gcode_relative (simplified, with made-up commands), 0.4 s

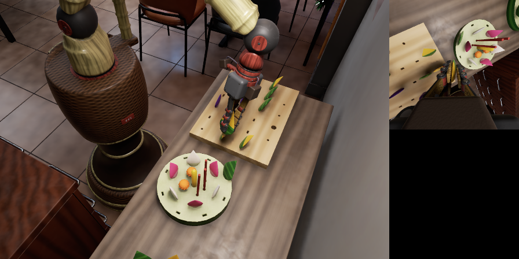R 611 141 984, 0 -29 -96, -2 -96 29, 11. Base. Camera 935 -266 1640, -46 39 -80, 66 75 -1

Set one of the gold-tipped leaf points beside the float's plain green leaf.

G91 G1 X-3.8 Y-50.4 Z-51.7 A0.0 B0.0 C17.2 S10.6
